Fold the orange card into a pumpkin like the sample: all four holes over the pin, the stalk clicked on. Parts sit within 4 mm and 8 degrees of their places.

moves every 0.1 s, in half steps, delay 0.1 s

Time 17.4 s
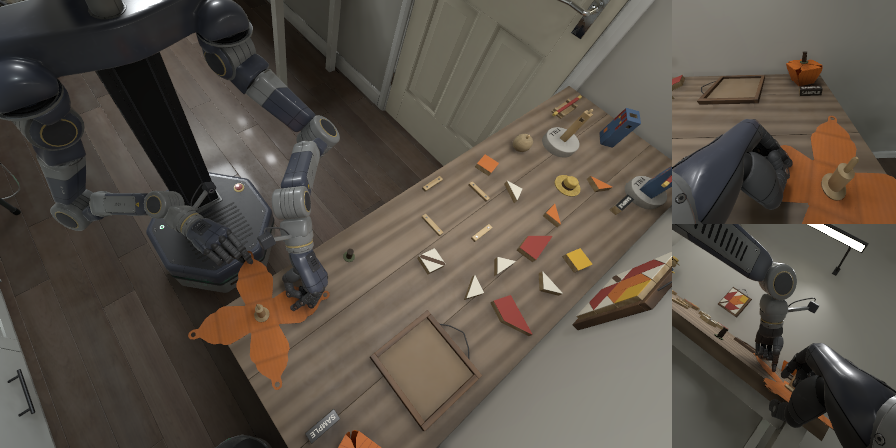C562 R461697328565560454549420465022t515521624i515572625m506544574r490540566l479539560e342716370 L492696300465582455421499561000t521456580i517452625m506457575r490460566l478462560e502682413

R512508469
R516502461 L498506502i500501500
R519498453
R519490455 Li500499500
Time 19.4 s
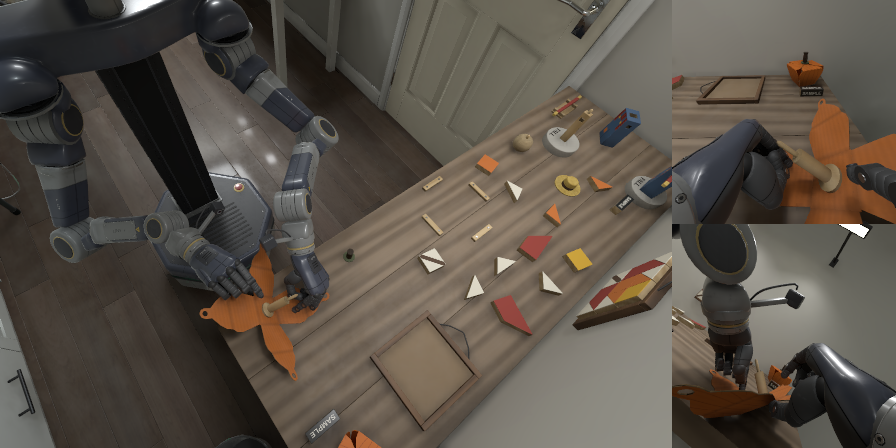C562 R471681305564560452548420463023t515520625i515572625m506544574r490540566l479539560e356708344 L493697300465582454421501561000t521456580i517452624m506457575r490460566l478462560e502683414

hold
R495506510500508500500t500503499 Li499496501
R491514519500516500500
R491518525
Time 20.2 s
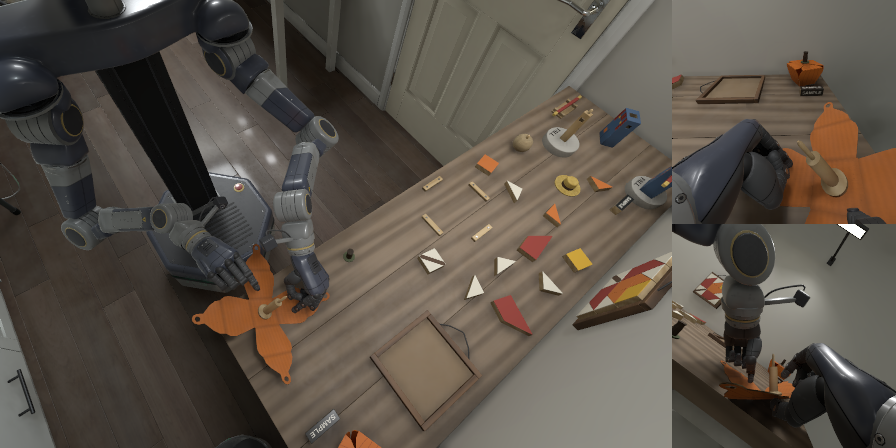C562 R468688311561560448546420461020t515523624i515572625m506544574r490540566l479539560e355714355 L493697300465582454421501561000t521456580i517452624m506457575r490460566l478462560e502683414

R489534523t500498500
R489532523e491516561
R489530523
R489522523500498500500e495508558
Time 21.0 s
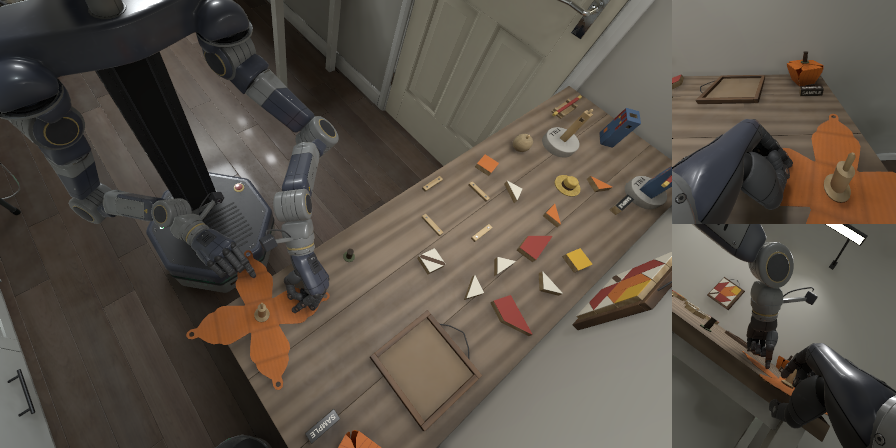C562 R463698322563560450547420463022t515521624i515572625m506544574r490540566l479539560e350719377 L493697300465582454421501561000t521456580i517452624m506457575r490460566l478462560e502683414

R495502512502498502500e489496491
R498502504
Li499494502
hold
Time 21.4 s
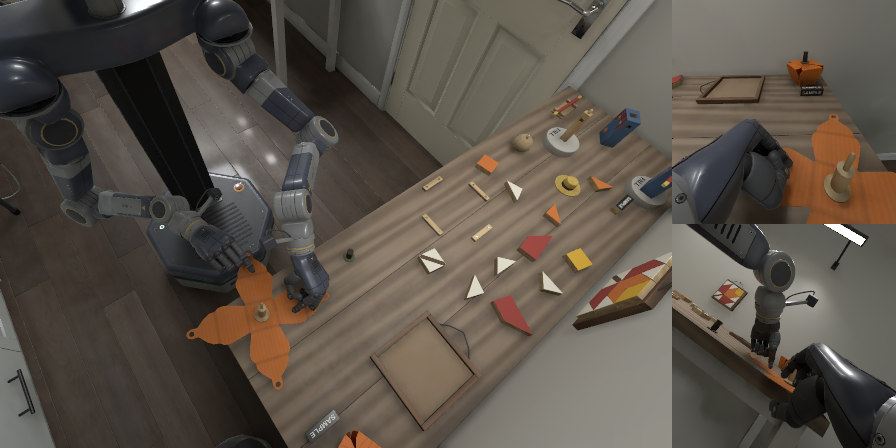C562 R462698324563561451548420463022t515521624i515572625m506544574r490540566l479539560e346718374 L493697300465582454421500561000t521456580i517452624m506457575r490460566l478462560e502683414

L500496500502504500500
L500482500500514500500
L483476517500514500500i499497501
L456480543i500502499e507506524
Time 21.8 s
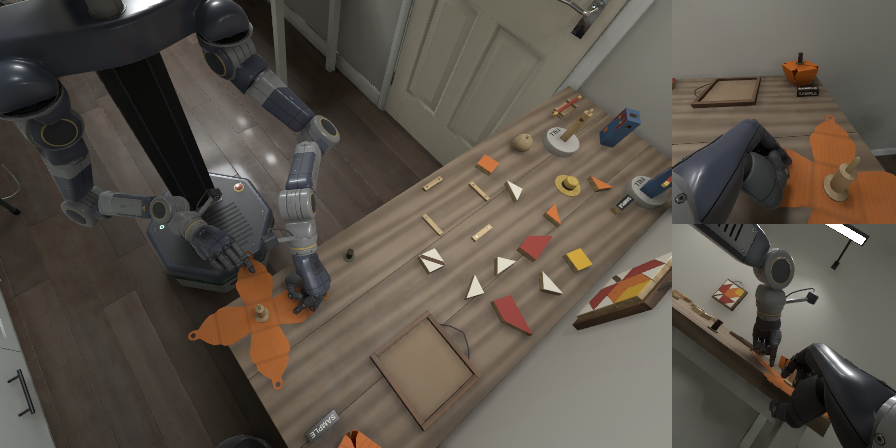C562 R462699324563561451548421462022t515521624i515572625m506544574r490540566l479539560e346718374 L493695300462582457425500566000t521456580i517448626m506457575r490460566l478462560e502682413

L433494558500502500500i501504499e502520530
L423510558i501504499e491532527
R506498502498502498500 L440520541
R516496505498506498500 L471522518
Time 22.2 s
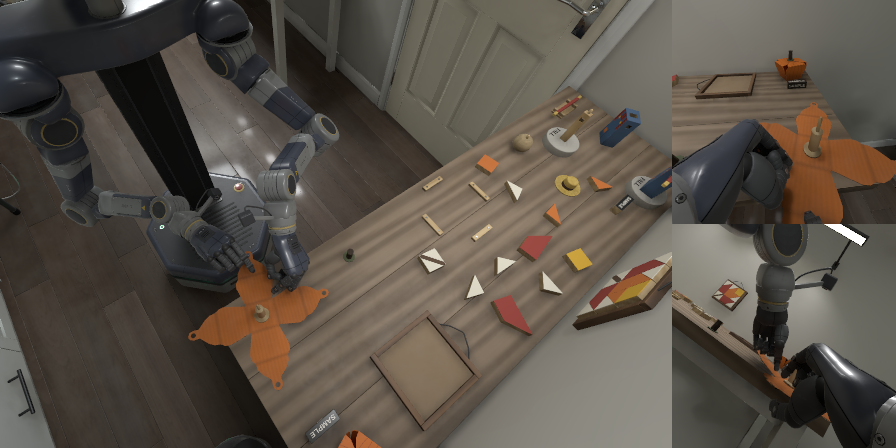C562 R462698324563560451547420463022t515521624i515572625m506544574r490540566l479539560e346718374 L478695312462582457426500567000t521456580i517451625m506457575r490460566l478462560e503686419

R518484507500506500500 L494516504
R510466503 L500508502
R504458496
R503460488500500500500
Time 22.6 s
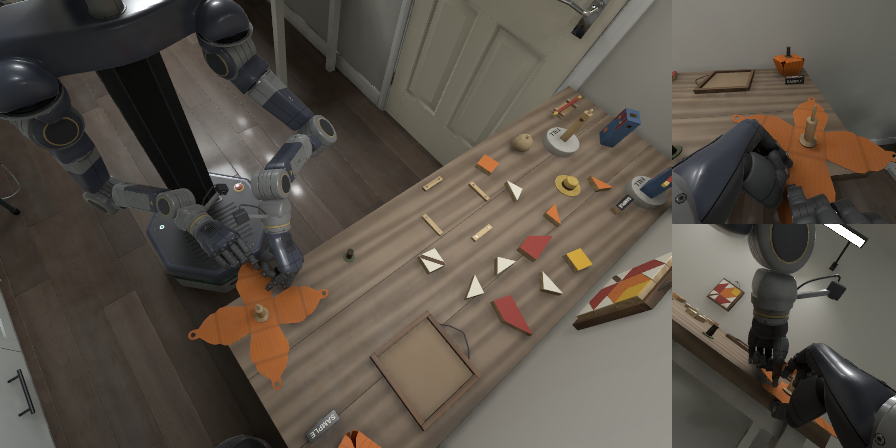C562 R466693325562560449546420461023t515520624i515572625m506544574r490540566l479539560e356720384 L477697313462582457426501567000t521456580i518453624m506457575r490460566l478462560e501689421

R503468486 Li499499500
Rt500502500
hold
Rt500503500
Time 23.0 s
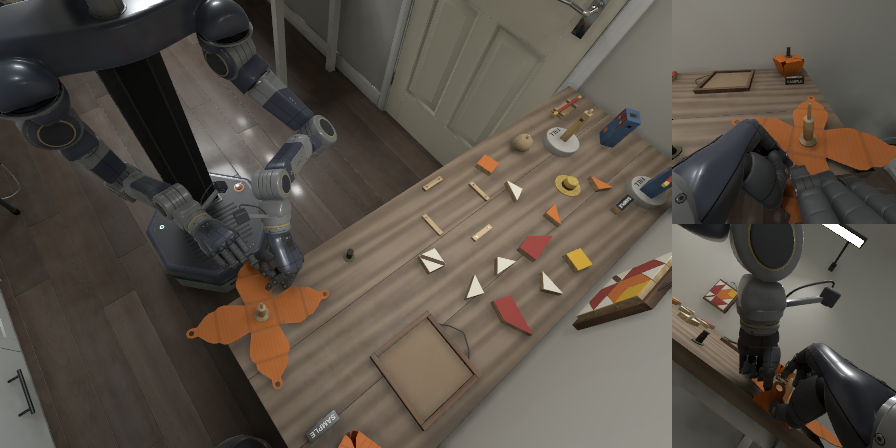C562 R466688322561560449546420461024t515519624i515572625m506544574r490540566l479539560e367719395 L477697313462582457426501567000t521456580i517454624m506457575r490460566l478462560e501689421

hold
Rt499503500 Li499497501
Rt499503500
hold
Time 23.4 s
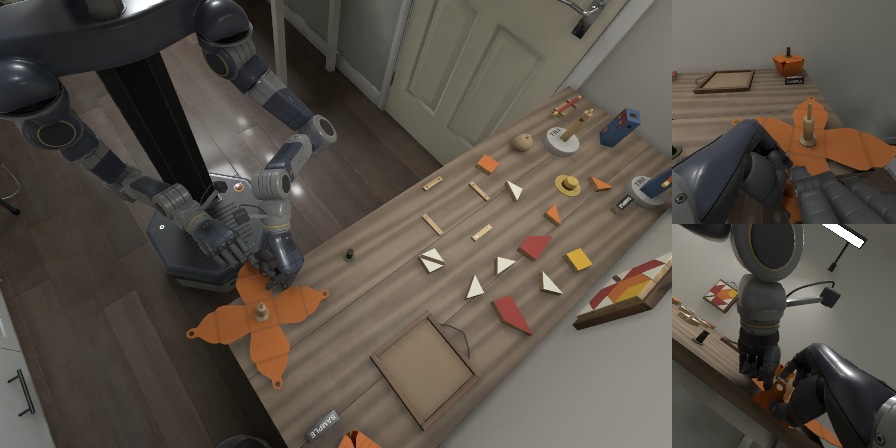C562 R466688322561560449546420461023t515520625i515572625m506544574r490540566l479539560e366719395 L477697313462582457426501567000t521456580i517453624m506457575r490460566l478462560e501689421

Li499497501
hold
R500498500t500503500 Li499497501
R502492492
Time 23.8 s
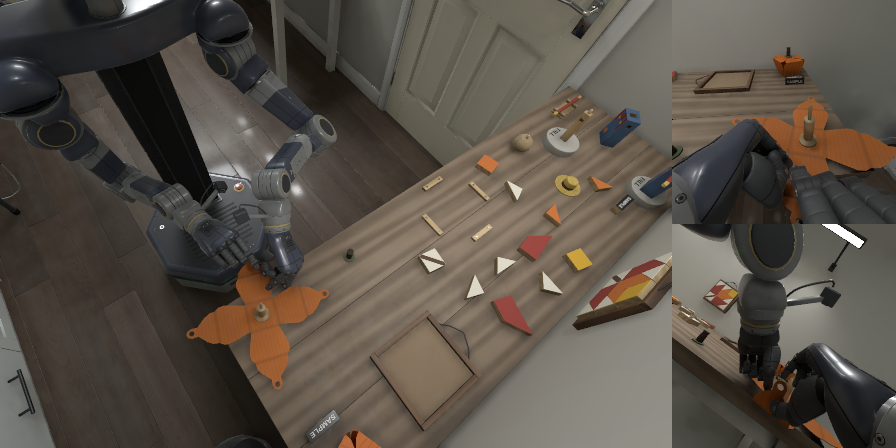C562 R466688322561560449546420461022t515521625i515572625m506544574r490540566l479539560e366719395 L477697313462582457426501567000t521456580i517453624m506457575r490460566l478462560e501689421

R505486480 Li499497501
R510488471t500502499
R510494465e551490511
R510506463e543490510 Li499497501
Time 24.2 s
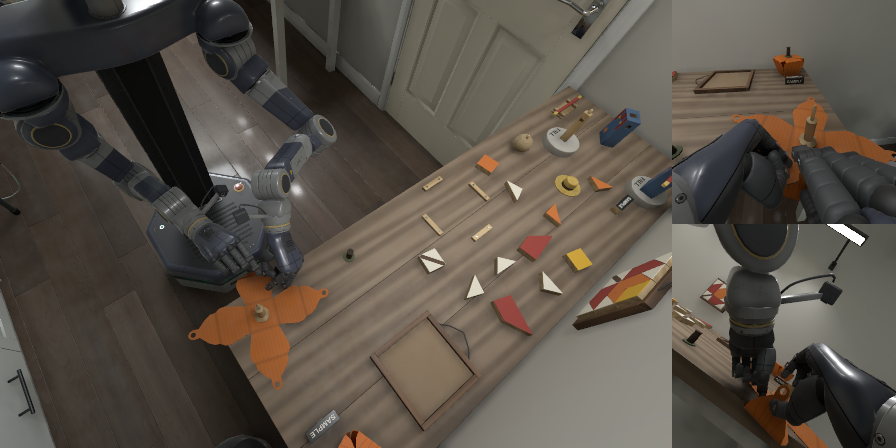C562 R468686318561560449546420461021t515523624i515572625m506544574r490540566l479539560e373718396 L477697313462582457426501567000t521456580i517452624m506457575r490460566l478462560e501689421

R510514467e528492500
R505512480t499500500
R500502496t499499500
R487488525t499498500e493498520
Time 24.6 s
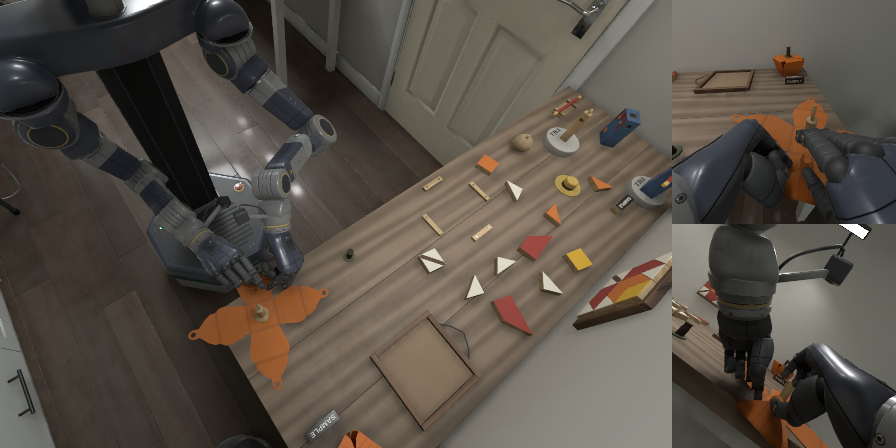C562 R470689312561560449546420461020t515524624i515572625m506544574r490540566l479539560e380716396 L477697313462582457426500567000t521456580i517452624m506457575r490460566l478462560e501689421

R477478551e478500535
R470480566e460502534 Li499496501
R467488562e452502529
R478494539t501499500e467500518
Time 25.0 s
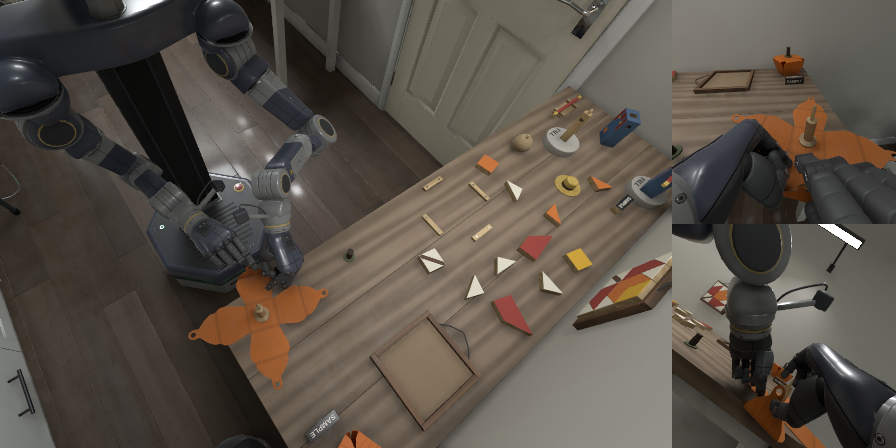C562 R465685323562560449546420462021t514522624i515572625m506544574r490540566l479539560e374716402 L477697313461582457426500567000t521456580i517452624m506457575r490460566l478462560e501689421

Re488498507
Li499495501
hold
hold
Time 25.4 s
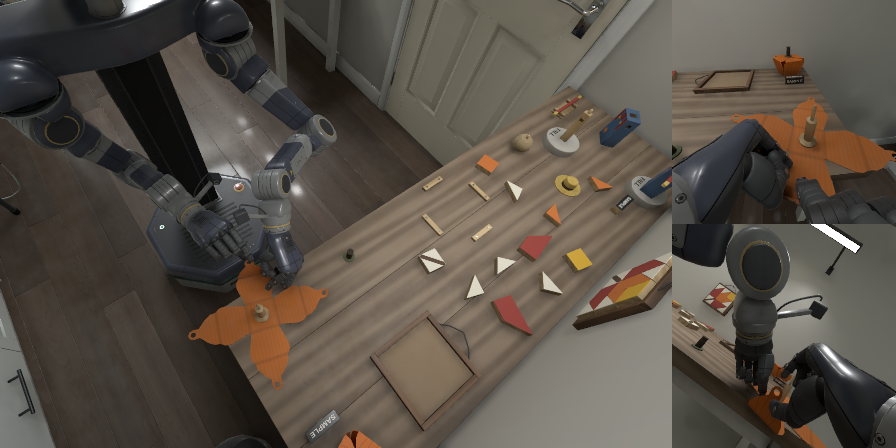C562 R463684326561560449546420461022t515521624i515572625m506544574r490540566l479539560e370716404 L477697313462582457426500567000t521456580i517453624m506457575r490460566l478462560e501689421

hold
R496500508 L500488502502504500500i498494502
R493502514 L504474500502510500500i498493502
R489506519 L511468489500522500500i499498501
R489510521e481496519 L521472477500532500500i500502499
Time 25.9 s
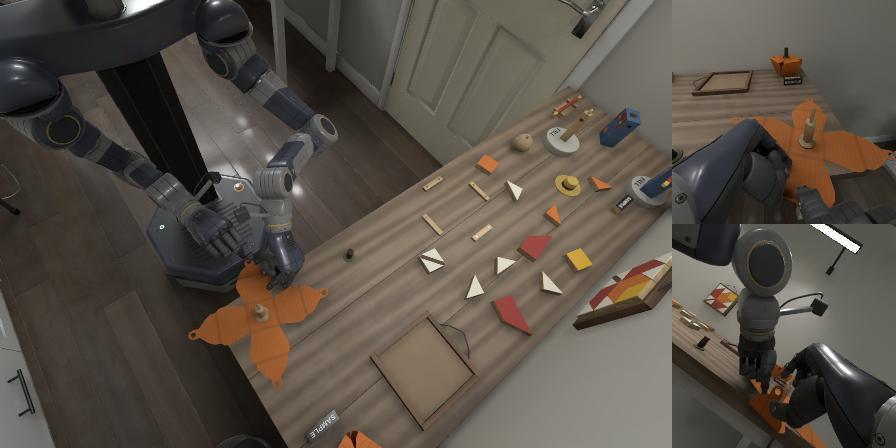C562 R463685327561560449546420461022t515521624i515572625m506544574r490540566l479539560e369716406 L477695313460582459428500570000t521456580i517449625m506457575r490460566l478462560e502687420

R491514521500502500500e481494521 L526482466500536500500i501504499
R493520516e481494523 L524490459500536500500
R495528510e483494521 L517500453500536500500
R496534506e485494517 L509506449498536500500
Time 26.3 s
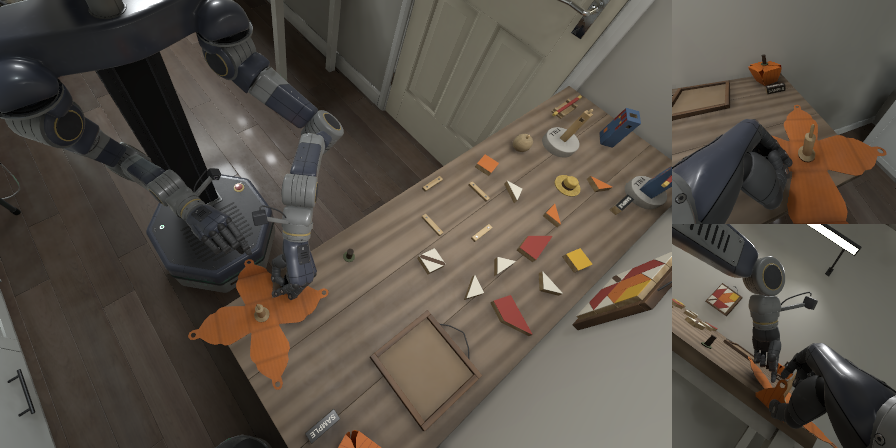C562 R461688331561560448546420461022t515521624i515572625m506544574r490540566l479539560e364715411 L482691306451582471448499586000t521456580i517451625m506457575r490460566l478462560e505679416

R498534500e488496509 L499510452498536500500
R500534494e492500498 L494516460498536498500
R503528486e497506486 L493518474498532498500
R505518478e503510474 L495520488500526500500
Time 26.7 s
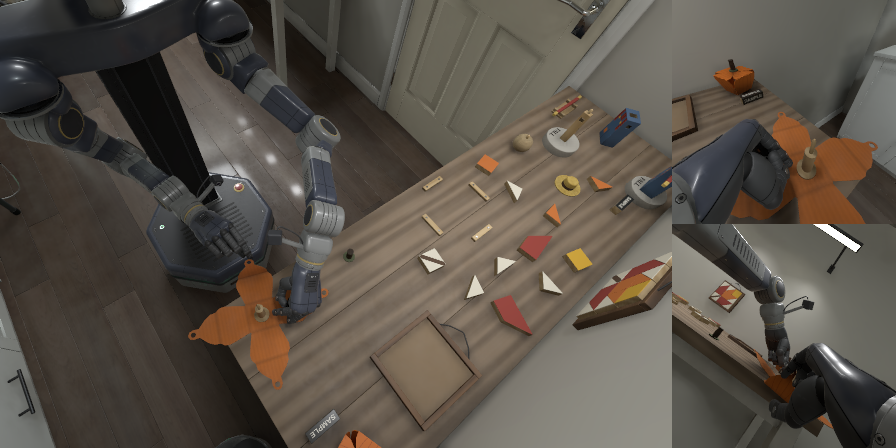C562 R461696331561560448546420461022t515521624i515572625m506544574r490540566l479539560e361714413 L483694296444582485474500597000t521456580i517452625m506457575r490460566l478462560e501674405

R508508469e508514460 L498520498500516500500
R512502463e511518447 L498518500
R512498461e511516441 L498510502
R510496463
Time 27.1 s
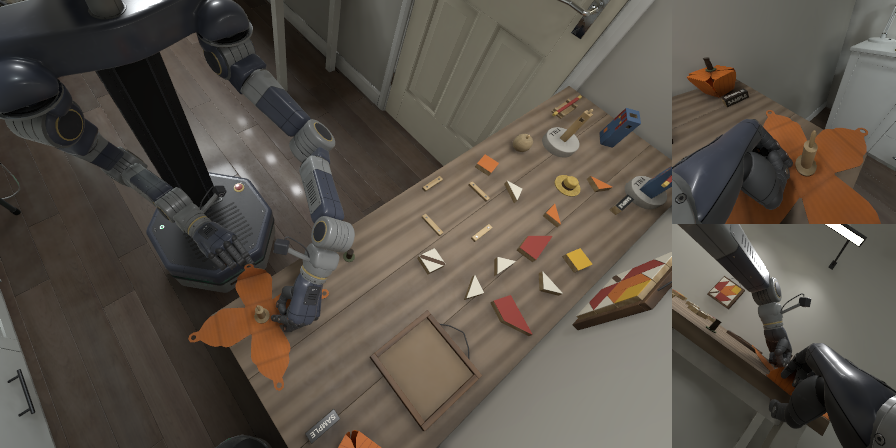C562 R463698324561560448546420461022t515521624i515572625m506544574r490540566l479539560e363717405 L482697295443582492487500599000t521456580i518453624m506457575r490460566l478462560e499672400

R508496465
R505498480
Li499499500
R500500502
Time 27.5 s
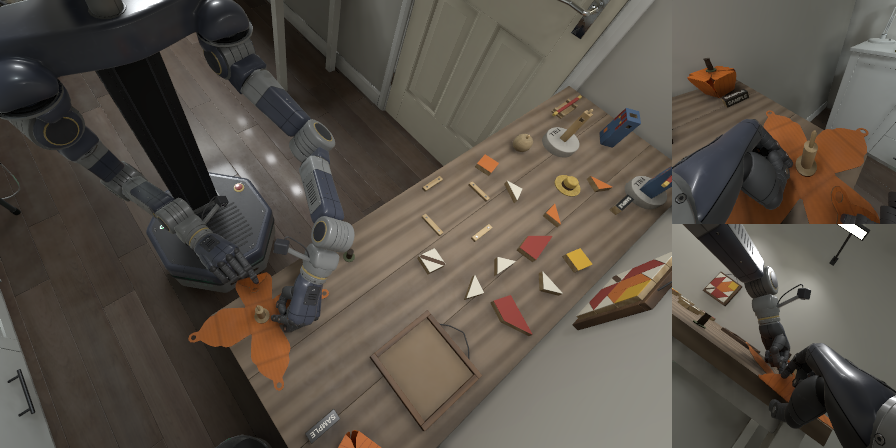C562 R465698317561560449546420461022t515521624i515572625m506544574r490540566l479539560e364719396 L482697295443582492487500599000t521456580i518453624m506457575r490460566l478462560e499673400

hold
R498500500 Li499498501
Li499497501
R498494498500498500500
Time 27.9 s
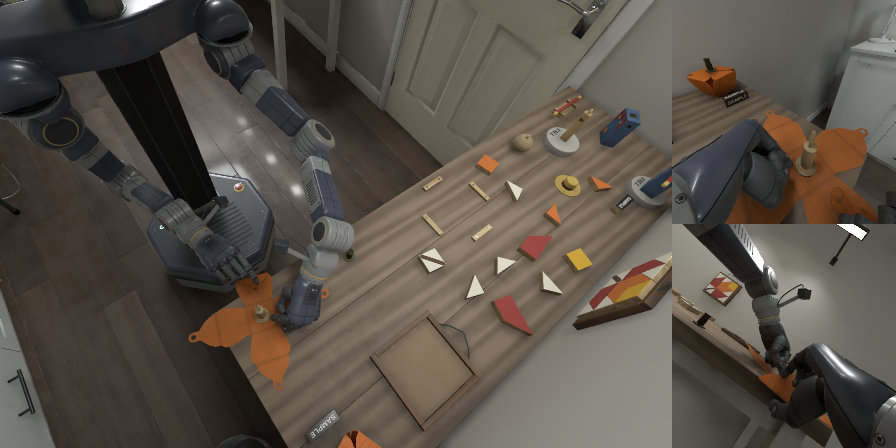C562 R466698317561560449546420461022t515521624i515572625m506544574r490540566l479539560e364719396 L482697295443582492487500599000t521456580i517453624m506457575r490460566l478462560e498673400

R499482490i500501500
R499470482500498500500
R501462482
R503458484e559490515
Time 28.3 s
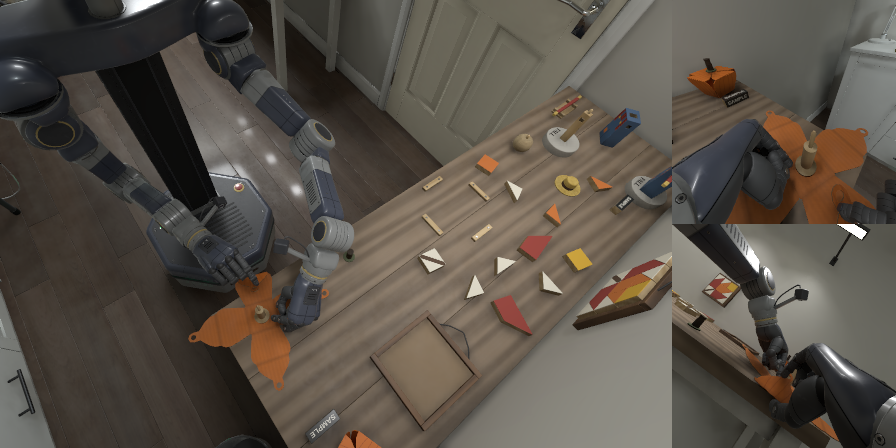C562 R466694315562561450547420461023t515521624i515573625m506544574r490540566l479539560e367719394 L482697295443582492487500599000t521456580i517452624m506457575r490460566l478462560e499673400

R505458484500502500500t500506499i500494499m500500499r500500499l500500499e569484522
R507464480500504500500t500512498i501487497m500500497r500500497l500500497e569480520
R507470478498504498500i501489498l501500497e563478516
R505476480500504498500t500503500i500497500m500500497r500500497e557478515
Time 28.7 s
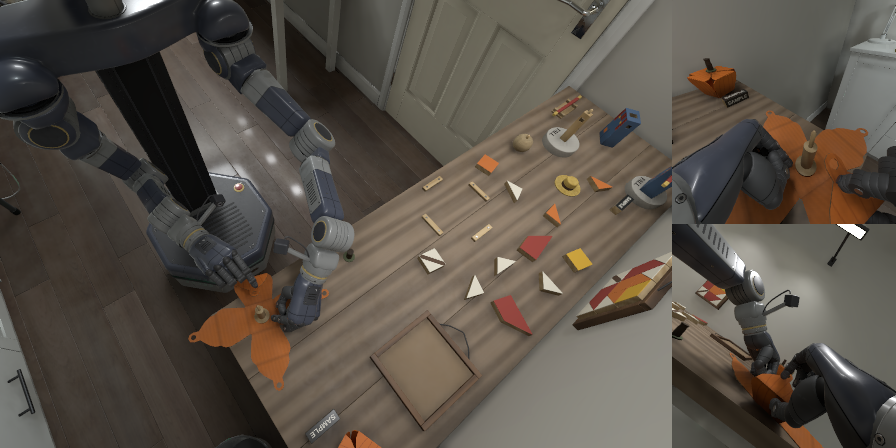C562 R467686311561561449546420461016t515525623i516568624m506544573r490540565l479539559e381716397 L482697295443582492487500599000t521456580i517452624m506457575r490460566l478462560e499673400

R505484480500502500500t500492502i499509502m500500503r500500502l500500502e553478511 Li499497501
R505488482t499489502i499510502m500500502l500500502e544478508
R503494488t499490501m500500502e532482506
R500498492m500500501l500500501e520488505
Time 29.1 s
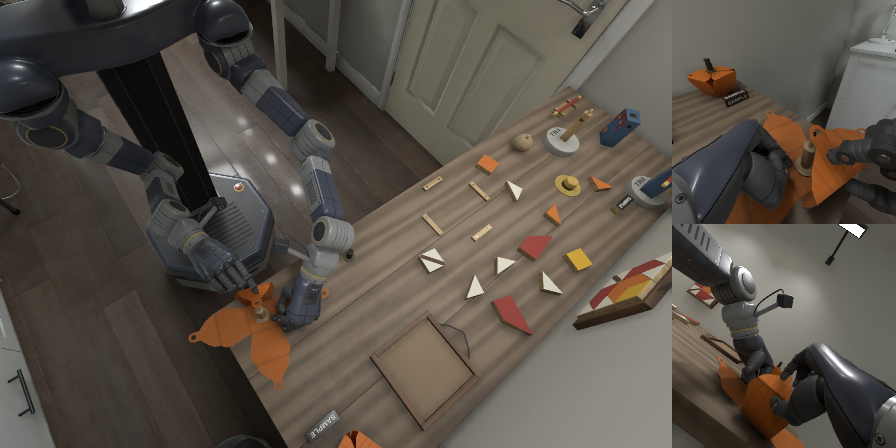C562 R469682306560560448545420461019t516523624i515570625m506544573r490540565l479539559e392711400 L482697295443582492487500599000t521456580i517452624m506457575r490460566l478462560e499673400

Rt500497500e510496501
hold
hold
Rt500501500
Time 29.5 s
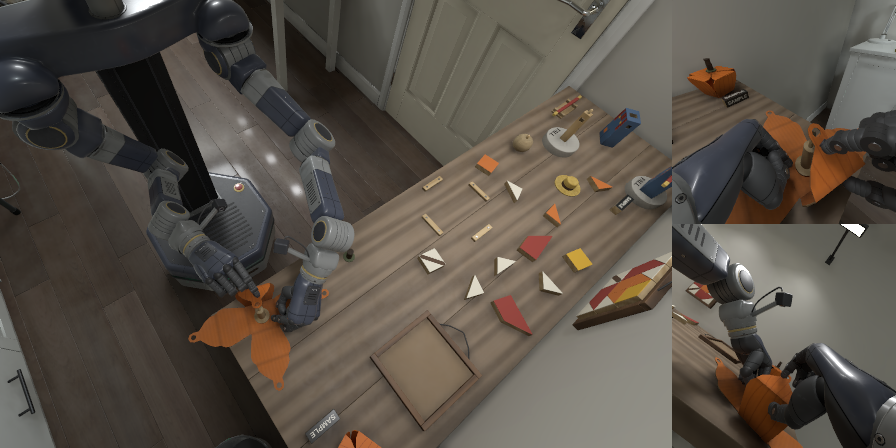C562 R469682305560560448545420461026t515517624i515572626m506544574r490540566l479539559e395709401 L482697295443582492487500599000t521456580i517452625m506457575r490460566l478462560e499673400

Rt500502500
Rt500503500
Rt499503500
Rt499503500
Rt499503500
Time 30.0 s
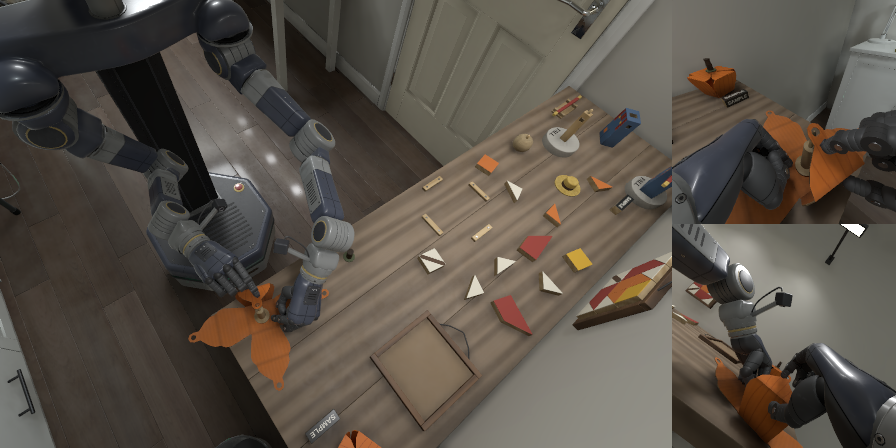C562 R469682305560560448545420461024t515519625i515573626m506544574r490540566l479539559e395709401 L482697295443582492487500599000t521456580i517452625m506457575r490460566l478462560e499673400

R498500498
Rt500502500
R498498500
hold
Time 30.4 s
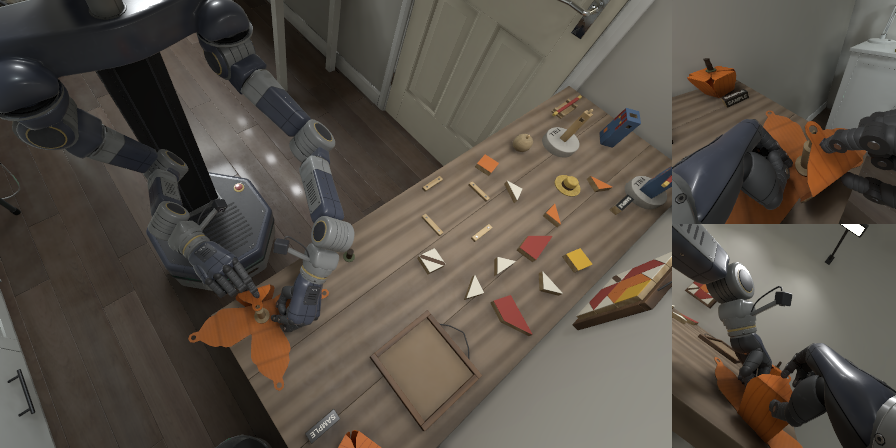C562 R469682305560560448545420461022t515521625i515573626m506544574r490540566l479539559e395709401 L482697295443582492487500599000t521456580i517452625m506457575r490460566l478462560e499673400

R498500500
R500506500
R500512498e502496504 Li499497501
R500514498e502496508
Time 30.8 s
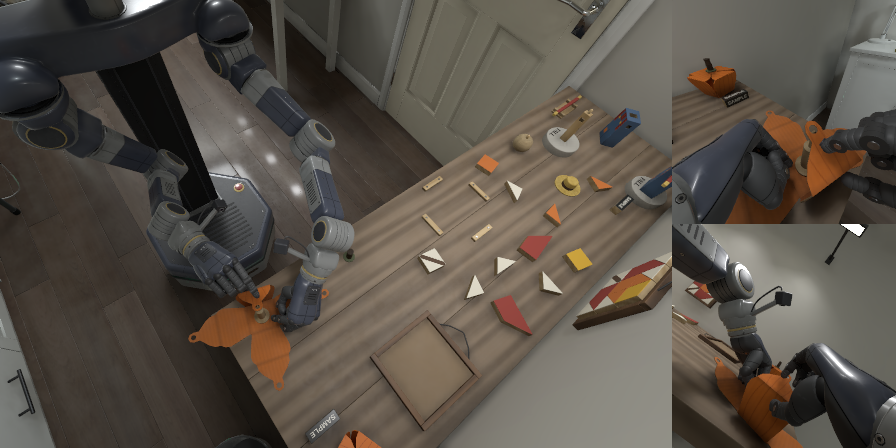C562 R469682305560560448545420461021t515522625i515573626m506544574r490540566l479539559e395710401 L482697295443582492487500599000t521456580i517452625m506457575r490460566l478462560e499673400

R500516498e500498506 L500504502
R498518500e492504502 L502488502
R498520502t500499500e488506501 L510474497
R498510502i500498500e492504500 L535476482i500501500
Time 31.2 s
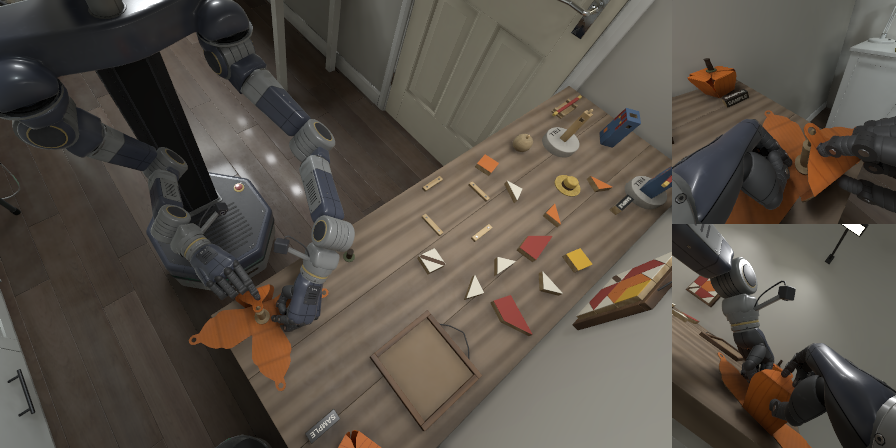C562 R469685305561560448545420461022t515522625i515574626m506544574r490540566l479539559e394709402 L482697295443582492487500599000t521456580i517450625m506457575r490460566l478462560e499672400

R496500504e498500500 L555488473i500502499
Re502498500 L549504475
L531514486i500501500
L516520495
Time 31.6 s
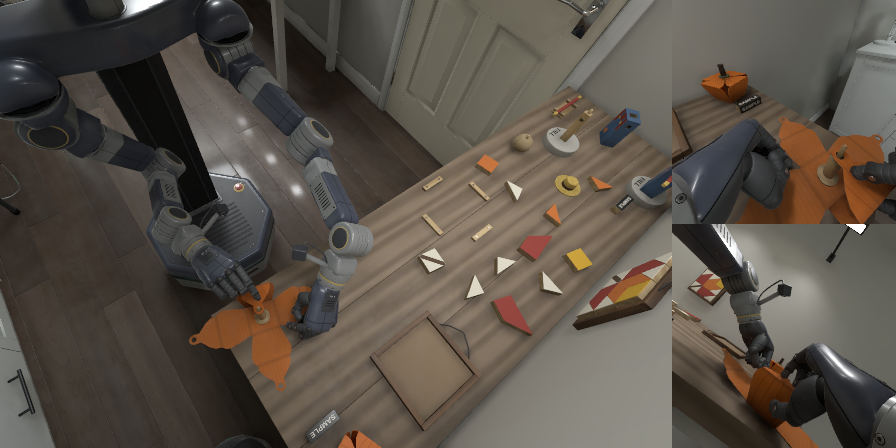C562 R469687305560560448545420461022t515521625i515572626m506544574r490540566l479539559e393710402 L492694290443582493487500599000t521456580i517452624m506457575r490460566l478462560e496664393

L504518502500498498500
R494500496500494500500e506500492 L501512518500492498500
R490500493500488500500e517494489 L500504530500486500500
R487498489500486500500e558466507 L500502534500482500500
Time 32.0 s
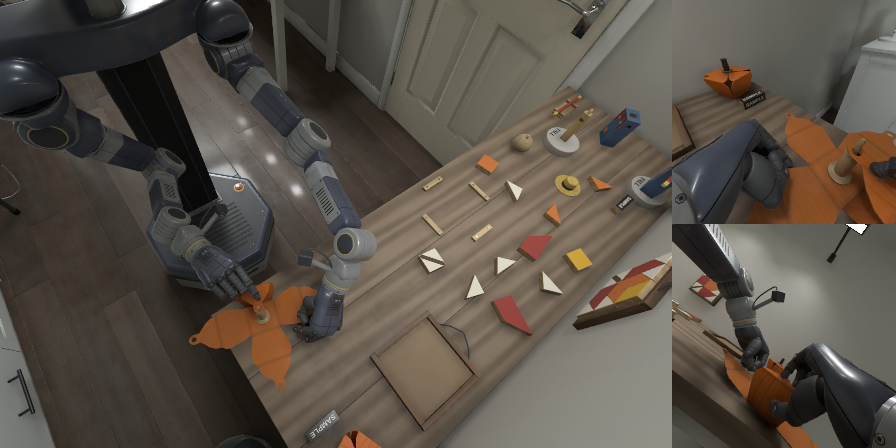C562 R468687305561560449546420461022t515521625i515572626m506544574r490540566l479539559e393710402 L494698290443582491485500599000t521456580i517452625m506457575r490460566l478462560e496665394

R489498491500488500500i499500500e608418532 L498502530500482500500i500501500
R494498498500492500500e598412533 L498502532500480500500
Re547452515 L496504536502474500500
R498500502 L494502530500480500500
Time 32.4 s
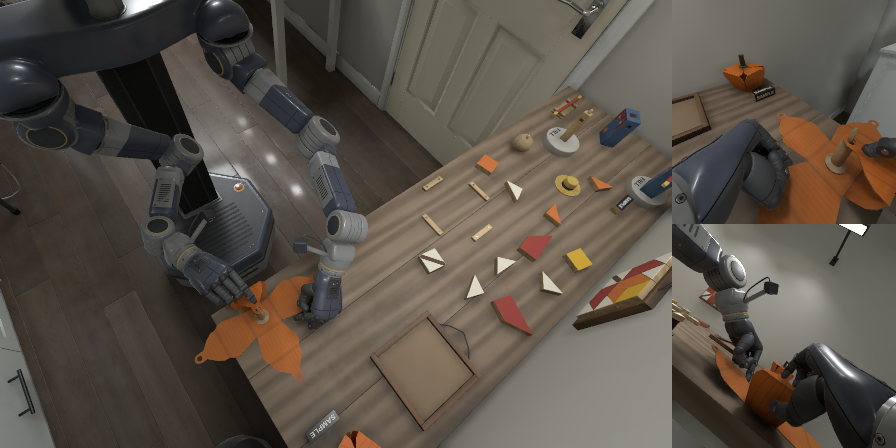C562 R467687303566560454549420465022t515521625i515572626m506544574r490540566l479539559e410697406 L494698296445582483471500596000t521456580i517452624m506457575r490460566l478462560e502674406

L493502514500492500500
hold
hold
hold
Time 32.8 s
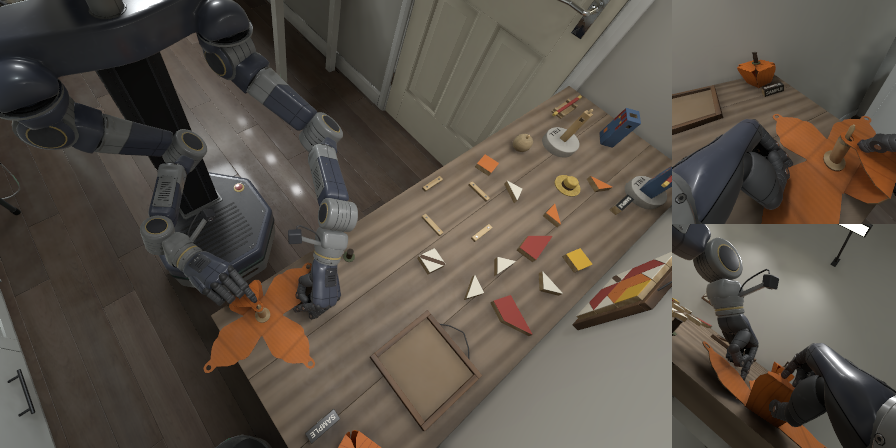C562 R467687303565560454549420465022t515521625i515572626m506544574r490540566l479539559e411695407 L494698300447582478462500593000t521456580i517453624m506457575r490460566l478462560e504677411

R494498504 Li500498501
R490494507
R488488509
R487480511 Li499498501
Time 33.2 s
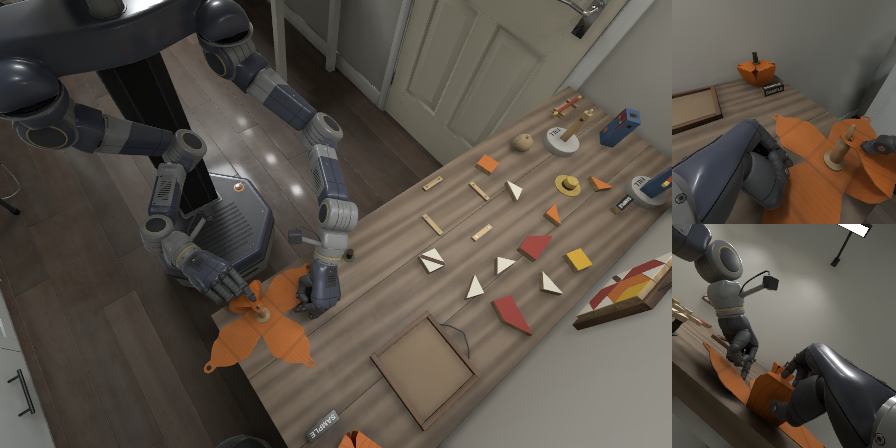C562 R466686304565560454550420465022t515521625i515572626m506544574r490540566l479539559e411695408 L494698300447582478462500593000t521456580i518453624m506457575r490460566l478462560e504677411

R475476521
R462480532
R452490541 Li499497501
R449500547e462510542
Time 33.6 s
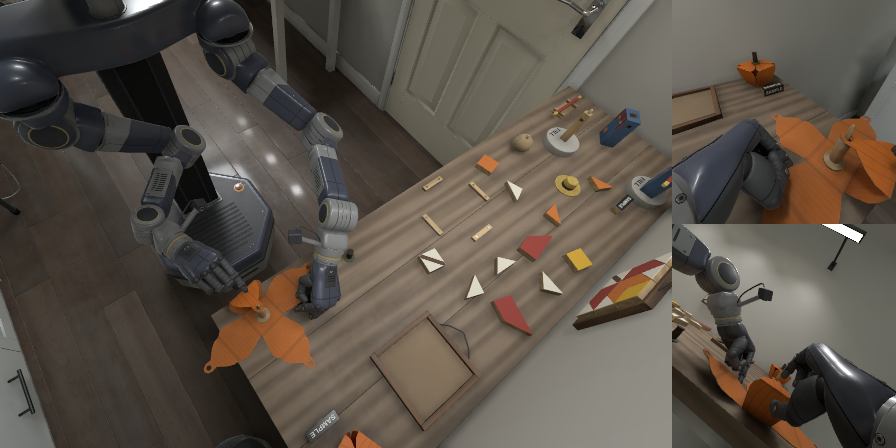C562 R461682309565560454549420465022t515521625i515572626m506544574r490540566l479539559e409695411 L494698300447582478462500593000t521456580i517453624m506457575r490460566l478462560e504677411

R450508545e458506544
R456510539e460506538 Li499497501
R473506524
hold
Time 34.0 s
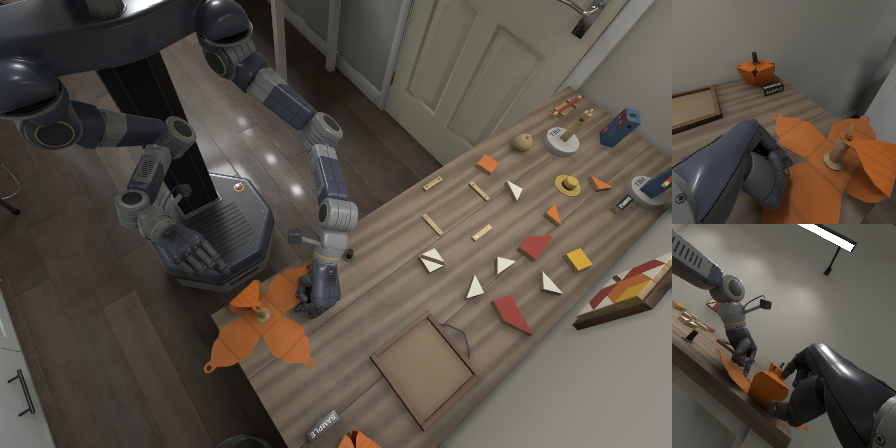C562 R451683318565560454549420465022t515521625i515572626m506544574r490540566l479539559e400697421 L494698300447582478462500593000t521456580i517453624m506457575r490460566l478462560e504677411

hold
hold
R498500500 Li499497501
R498502500e471528490
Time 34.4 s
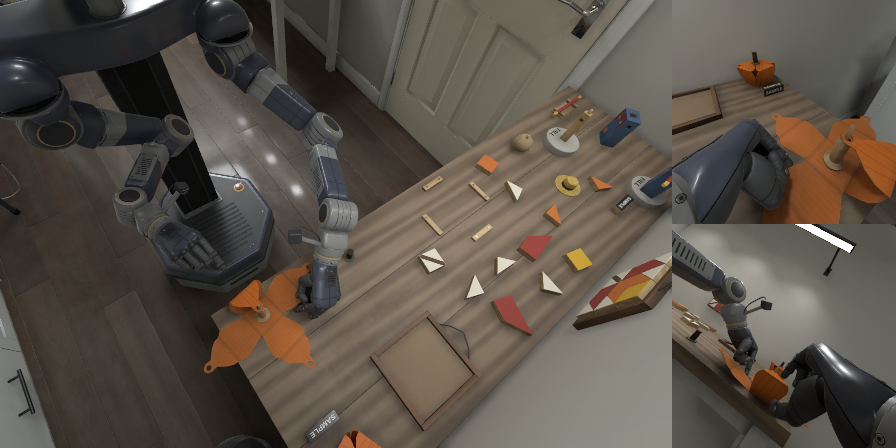C562 R450683319565560454549420465022t515521625i515572626m506544574r490540566l479539559e399697421 L494698300447582478462500593000t521456580i517453624m506457575r490460566l478462560e504677411

Re441552477 Li499496501
Re430556468
Re430550464
Re432544462
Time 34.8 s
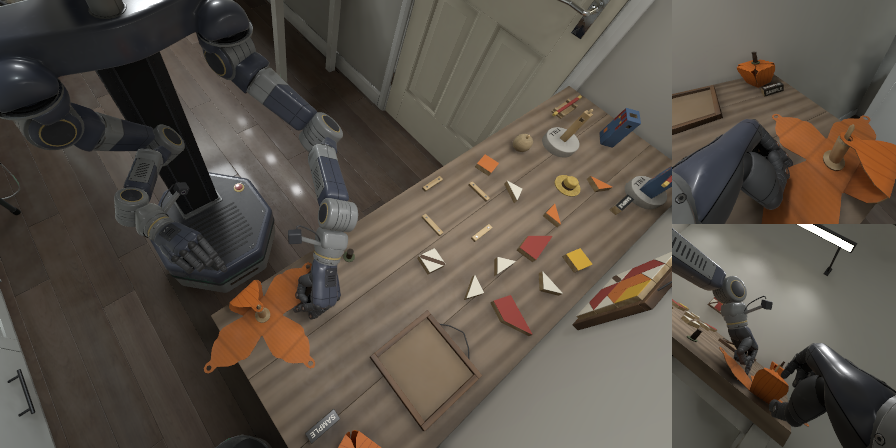C562 R450684319565560454550420465022t515521625i515572626m506544574r490540566l479539559e389706417 L494698300447582478462500593000t521456580i517453624m506457575r490460566l478462560e504677411

Re436538458
Re437534455 Li499495502
Re441528455
Re445520457
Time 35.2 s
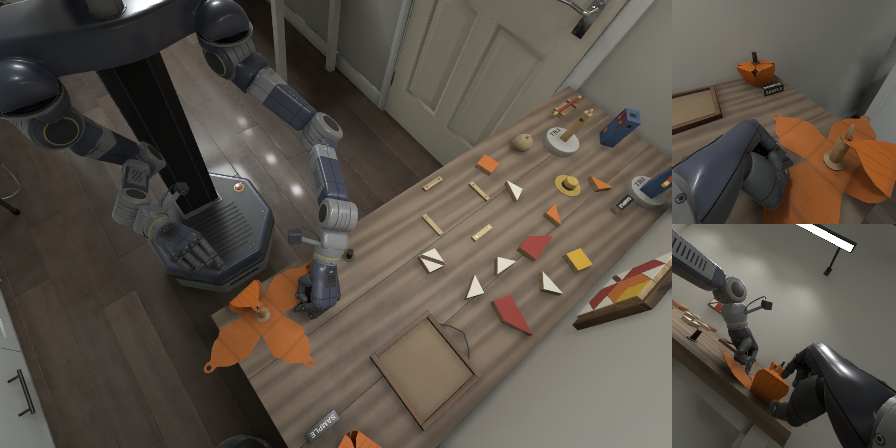C562 R450684319565560454550420465022t515521625i515572626m506544574r490540566l479539559e374714408 L494698300447582478462500593000t521456580i517453624m506457575r490460566l478462560e504677411

Re452516459 Li499497501
Re460512462
Re466508468
Li499496501
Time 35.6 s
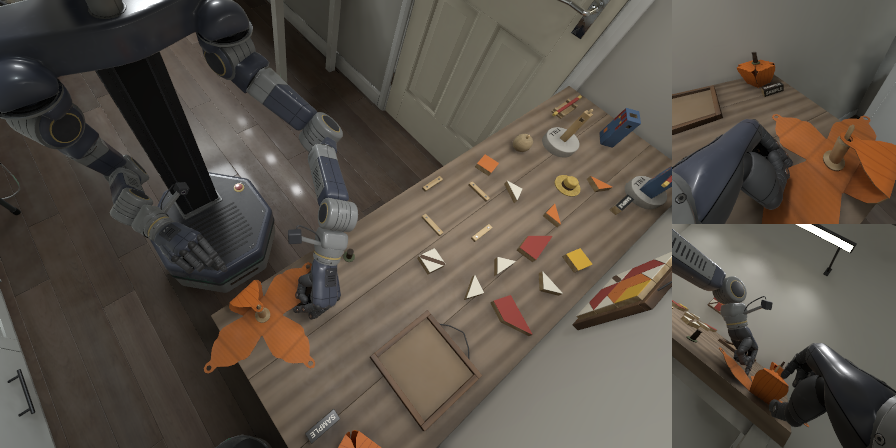C562 R450684319565560454549420465022t515521625i515572626m506544574r490540566l479539559e363718400 L494698300447582478462500593000t521456580i517452625m506457575r490460566l478462560e504677411

hold
hold
R519498483500498500500
R540498464500494500500e445508343 Li499495502
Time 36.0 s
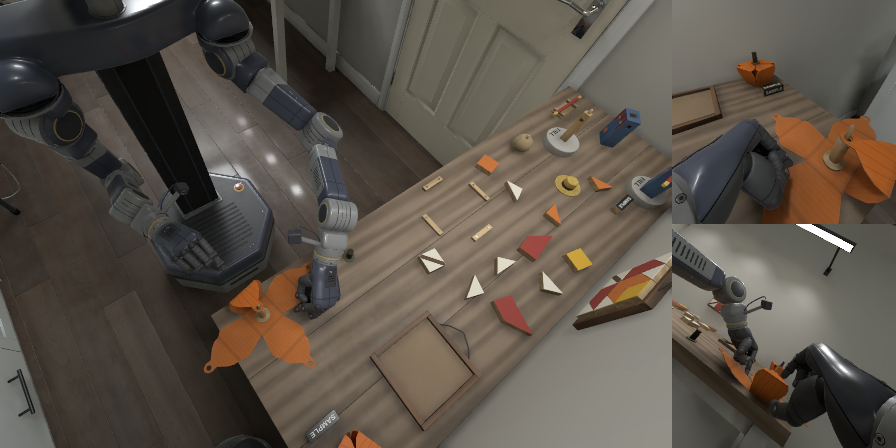C562 R450684319565560454549420465022t515521625i515572626m506544574r490540566l479539559e361718398 L494698300447582478462500593000t521456580i517453624m506457575r490460566l478462560e504677411

R543500443500492500500
R540496436500492498500
R535500444500494498500
R530508462500494498500 Li499494502
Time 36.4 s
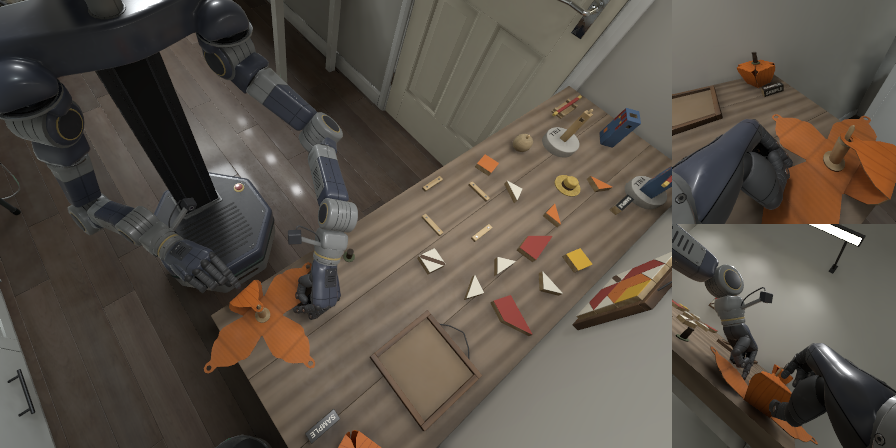C562 R459684308567561458551420468022t515521625i515572626m506544574r490540566l479539559e352717365 L494698300447582478462500593000t521456580i517452624m506457575r490460566l478462560e504677411

R521514477 L498502502
R511514487 L498504504
R508508494500496500500 L497504510500494500500i499497501
R504502492500488500500 L493504520502488500500e509508524
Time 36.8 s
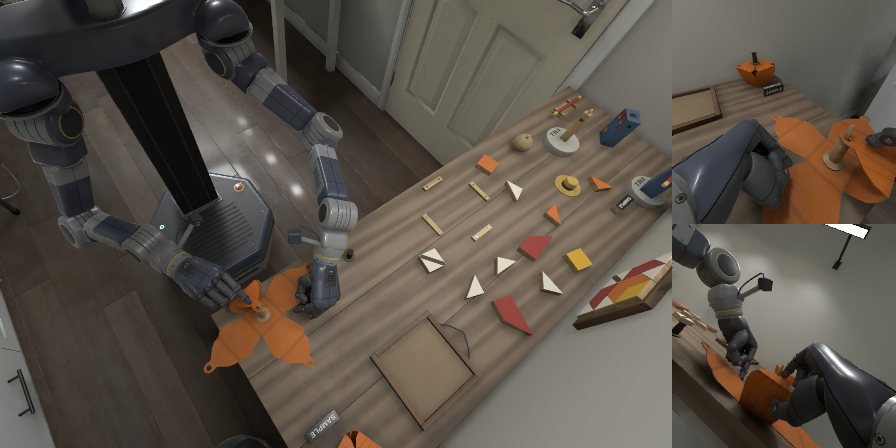C562 R464686302569560460552420469022t515521625i515572626m506544574r490540566l479539559e352714356 L494698300447582478462500593000t521456580i517451625m506457575r490460566l478462560e504677411

R497500486500482500500 L489504527502482500500e510512531
R495500484498480500500 L486506529502480500500e506516532
R495498488498478500500 L482506529502478500500e504518530
R497498490500478500500 L479506527502478500500i500502499e499518522
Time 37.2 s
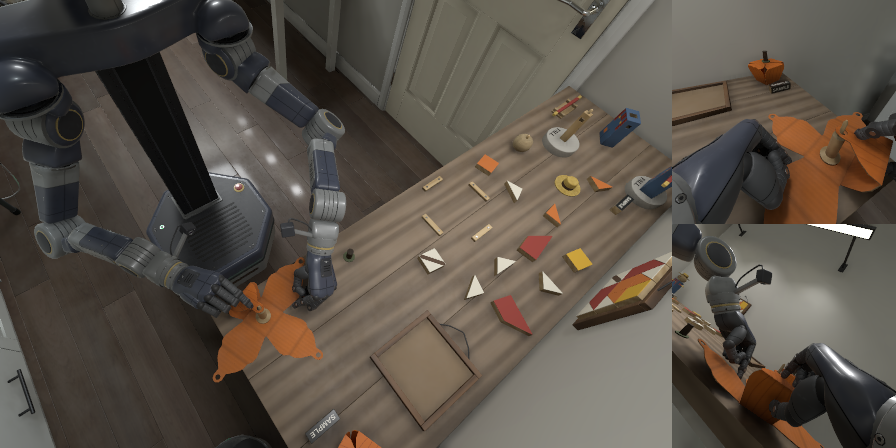C562 R465686299573560468555420476022t515521625i515572626m506544574r490540566l479539559e344706344 L492697304450582472451500587000t521456580i516447626m506457575r490460566l478462560e506679418

R497500486502478500500 L479506527502478500500i500503499e497516520
R499502486502478500500 L477506525502478500500i500502499e497516516
R495502482500480500500 L475506521502478502500i500503499e494516508
R497498482500480500500i501500500 L473506522502478502500
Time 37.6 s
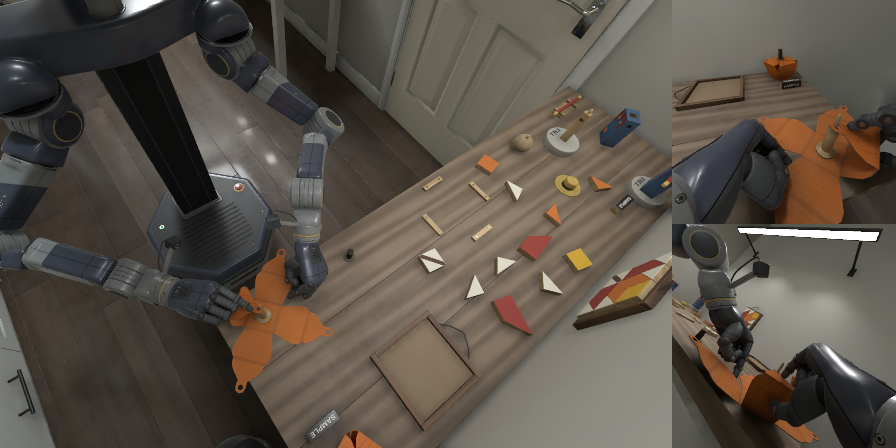C562 R464687297578560481558420485022t515521625i515572626m506544574r490540566l479539559e333677322 L489697309456582463437501578000t521456580i517449625m506457575r490460566l478462560e506683423

R499496482500476500500e540370460 L469506522502476500500i500504499
R501496484500472500500e553400473 L463504520502470500500
R503498484500470500500e557430481 L459504516502470500500i501504499
R503498486500474500500e555454487 L463504512502474500500
